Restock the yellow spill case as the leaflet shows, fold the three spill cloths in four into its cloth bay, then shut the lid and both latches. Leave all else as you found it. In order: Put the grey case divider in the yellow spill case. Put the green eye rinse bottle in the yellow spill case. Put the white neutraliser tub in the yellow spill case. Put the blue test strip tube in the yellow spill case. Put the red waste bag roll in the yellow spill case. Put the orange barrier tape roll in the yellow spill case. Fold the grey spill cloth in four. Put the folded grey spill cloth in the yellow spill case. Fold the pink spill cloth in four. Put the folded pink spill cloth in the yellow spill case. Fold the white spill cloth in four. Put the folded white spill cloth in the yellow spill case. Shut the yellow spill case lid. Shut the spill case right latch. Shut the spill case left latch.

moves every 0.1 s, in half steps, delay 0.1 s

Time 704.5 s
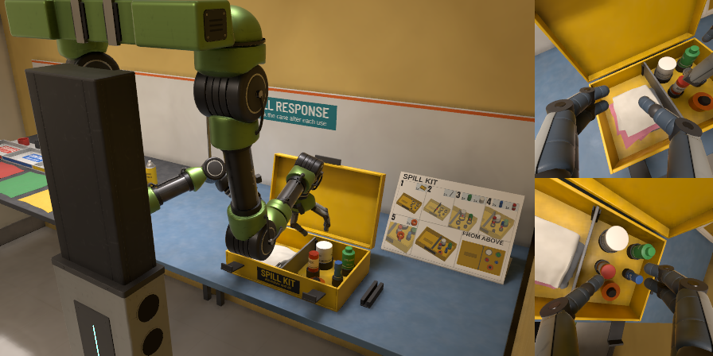C522 R540681585543588517590458490055t500464645i512536647m488535647e488642500 L498670604556563554548528417040t500529645i512472647m488472647e384642546

R548500436506470480500 L515464517542532498500
R548500436506468480500 L518464516542532501500
R548500436506468480500 L518464516542532501500
R547500437506468480500 L520462517540532500500
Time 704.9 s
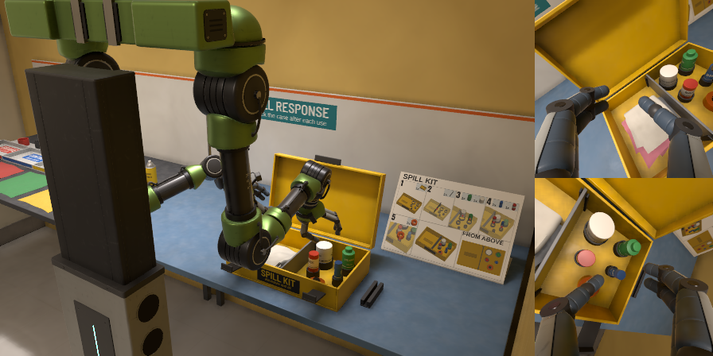C522 R548681576548583528586449504055t500464645i512536647m488535647e484642492 L500664607566550556534547418040t500529645i512472647m488472647e385642547

R547500437506468480500 L520462517540532500500
R545500436506468480500 L521462516539532501500
R546500434506468480500 L523464517539532501500
R548500436506470480500 L524464515539532501500
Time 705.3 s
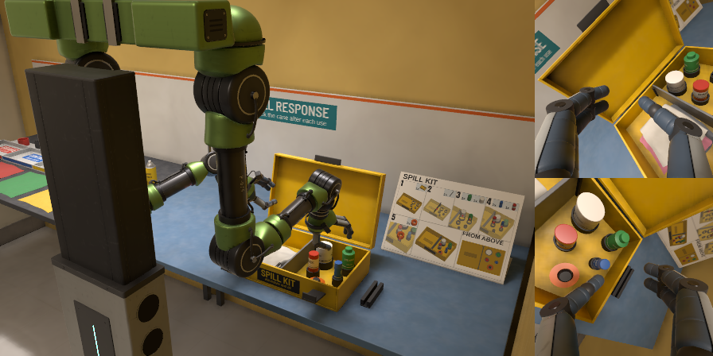C522 R556681566551577540578440516055t500464645i512536647m488535647e480642487 L504658610576538553520564426040t500529645i512472647m488472647e387642548

R547502433507470481500 L525462516539534501500
R548506431507470481500 L525462516539534501500
R546512427507470481500 L526462514538534503500
R545518424505472482500 L528462515538534503500
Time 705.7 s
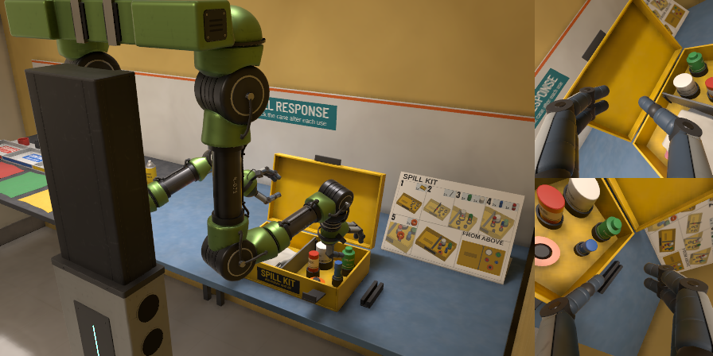C522 R563682556550570551568432526055t500464645i512536647m488535647e476642485 L509652612584528546507578438040t500529645i512472647m488472647e391642551

R545522422505474482500 L528464515538534503500
R546524420505474482500 L530464516538534503500
R543524421503474483500 L531464515538534503500
R542522425505476484500 L531462515538534503500
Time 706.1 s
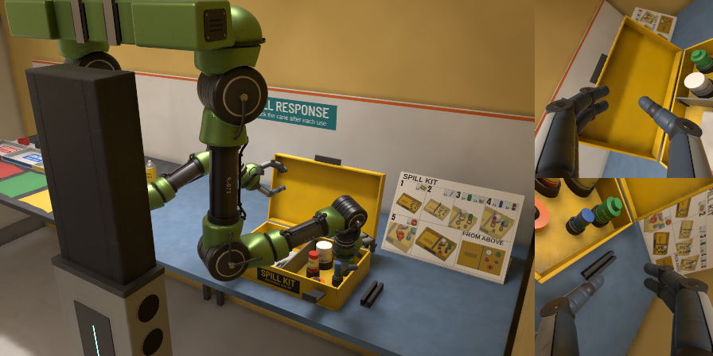C522 R571685545548563561557425533055t500464645i512536647m488535647e474642486 L513647614591522534496589456040t500529645i512472647m488472647e397642555

R537520434504480486500 L531464515537534505500
R529516447502484489500 L533464516537534505500
R519512462501488491500 L532464513536534504500
R509506478 L522474509527524503500
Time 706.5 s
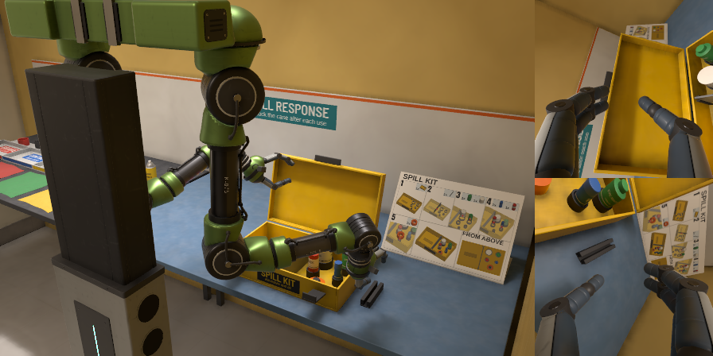C522 R577688535545558567548420537055t500464645i512536647m488535647e475642488 L519641617596518521487596476040t500529645i512472647m488472647e403641560

L511486505515514502500
hold
hold
hold
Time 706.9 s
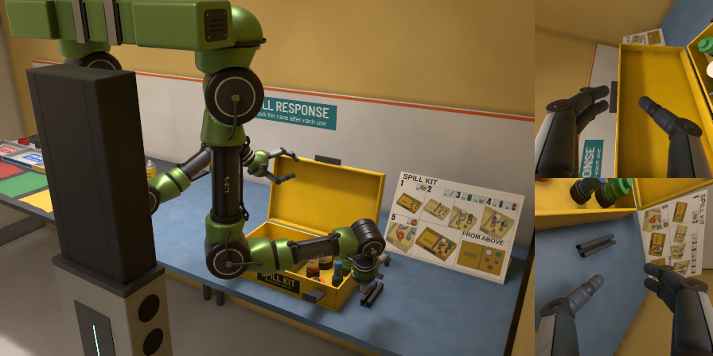C522 R578689533545558568546420538055t500464645i512536647m488535647e475642488 L521639617597518514484598486040t500529645i512472647m488472647e405640562

R498498499
L498498499
hold
L497496501
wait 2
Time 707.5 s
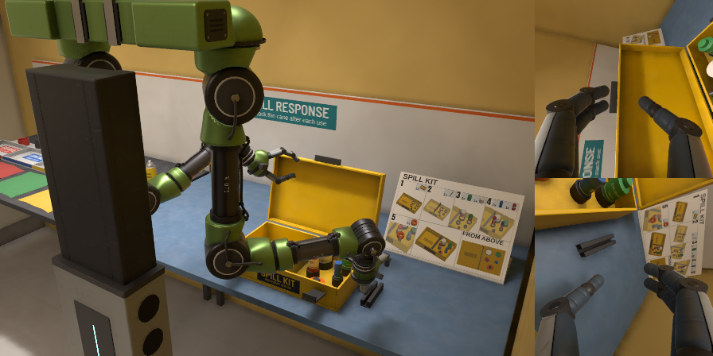C522 R578689533545558568546420538055t500464645i512536647m488535647e475642488 L521639618597518514484598486040t500529645i512472647m488472647e406640562

hold
L507488504511512502500
L518480509522522502500
L529470514532530506500
L533470516535534505500
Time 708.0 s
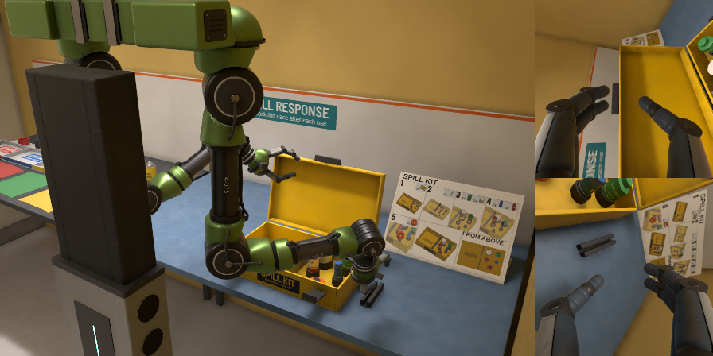C522 R578689533545558568546420538055t500464645i512536647m488535647e475642488 L523637618598518509483598493040t500529645i512472647m488472647e409639565

L535466515536536506500
L535468515536536506500
L534468514536536506500
L533470516535536508500
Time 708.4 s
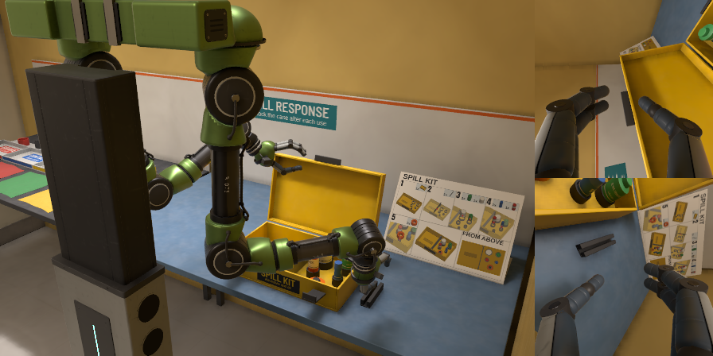C522 R578689533545558568546420538055t500464645i512536647m488535647e475642488 L529632621598521494480597516040t500529645i512472647m488472647e417636571

L533470516535538508500
L534470517535538508500
L534472517534538510500
L533474516534536510500
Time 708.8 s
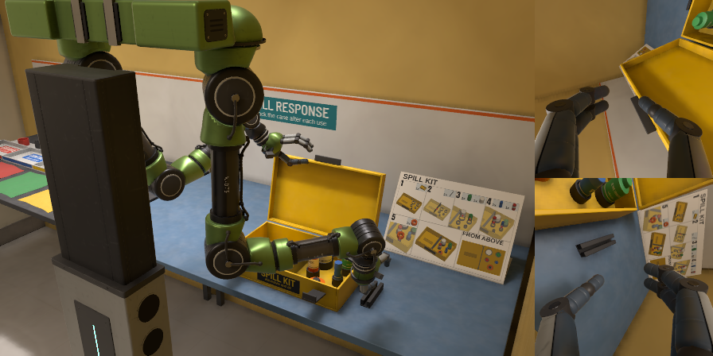C522 R578689533545558568546420538055t500464645i512536647m488535647e475642488 L534628623594527479482591537040t500529645i512472647m488472647e425631578

L532474518534536510500
L532474518534538510500
L530476519534538510500
L530476519534538510500
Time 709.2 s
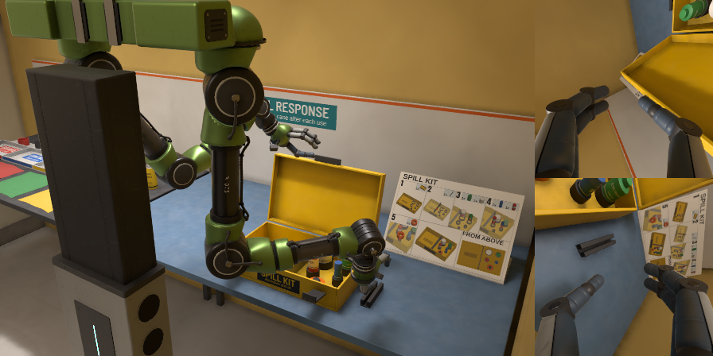C522 R578689533545558568546420538055t500464645i512536647m488535647e475642488 L540625625587537467487582556040t500529645i512472647m488472647e433624585

L529478521534538510500
L528480520533538511500
L527482522533538511500
L527484522533538511500
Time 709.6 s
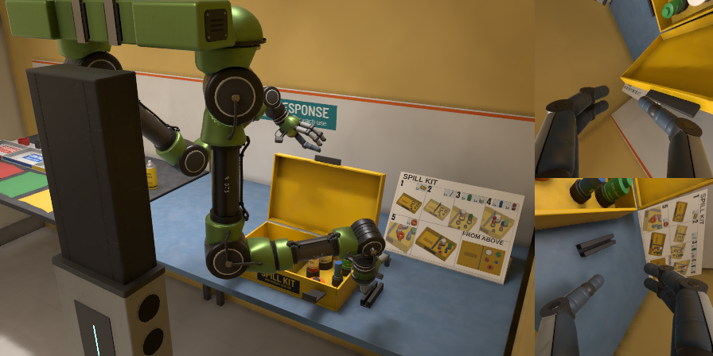C522 R578689533545558568546420538055t500464645i512536647m488535647e475642488 L545622628576548457496570572040t500529645i512472647m488472647e441616591

L524484525533538511500
L523486524532538513500
L522486526532538513500
L519490526532538513500
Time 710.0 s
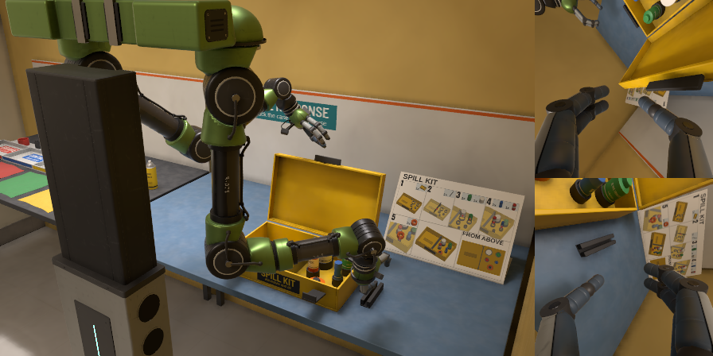C522 R578689533545558568546420538055t500464645i512536647m488535647e475642488 L549620632563561452508556582040t500529645i512472647m488472647e449606595

L518490528532538513500
L516492527532538513500
L515496526532538513500
L513498525529538514500
